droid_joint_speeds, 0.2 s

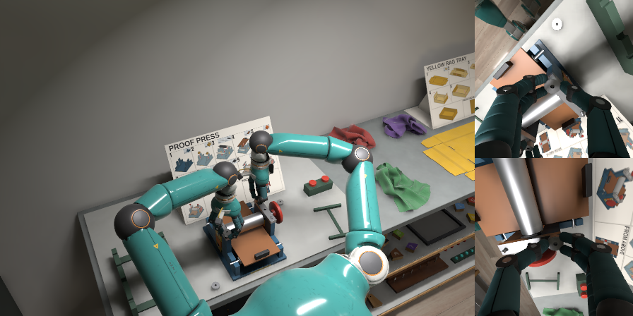R joints -41 145 93 95 -65 97 -109, 471 -187 162, 1 -1 -100, 97 -25 1, 15, tips 0 -16 145, 12 16 146, -12 16 146. L joints 154 45 -96 102 -52 80 120, 404 -17 160, -1 0 -100, 78 63 0, 17, tips 0 17 146, 12 -17 147, -12 -17 147. Torso joints 375. Base. Camera -372 443 1177, 65 -42 -63, -54 -84 0

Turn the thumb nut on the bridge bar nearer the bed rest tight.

[0.05, -0.01, -0.07, -0.02, 0.04, -0.05, 0.39, 1.00, 0.000, 0.036, -0.023, 0.000, -0.029, -0.017, 0.000, -0.030, -0.016, -0.08, 0.00, 0.09, -0.01, -0.06, 0.06, -0.39, 1.00, 0.000, -0.052, -0.021, 0.000, 0.040, -0.016, 0.000, 0.039, -0.015, 0.000, 0.000, 0.000, 0.00]
